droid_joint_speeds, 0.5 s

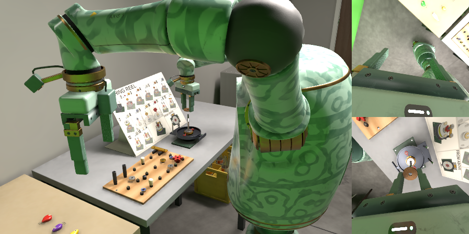R joints 75 94 -76 116 -123 100 -60, 341 -471 166, 0 0 -100, 79 -62 0, 36. L joints -3 132 18 105 164 -102 55, 390 372 401, 0 0 -100, 0 -100 0, 110. Torso joints 365. Base. Camera 148 848 670, 17 -91 -38, -98 -17 -4

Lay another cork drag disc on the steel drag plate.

[-0.03, 0.01, -0.03, -0.01, 0.01, -0.07, 0.02, 0.74, 0.00, 0.00, 0.00, 0.00, 0.00, 0.00, 0.00, 0.00, 0.000, 0.000, 0.000, 0.000]
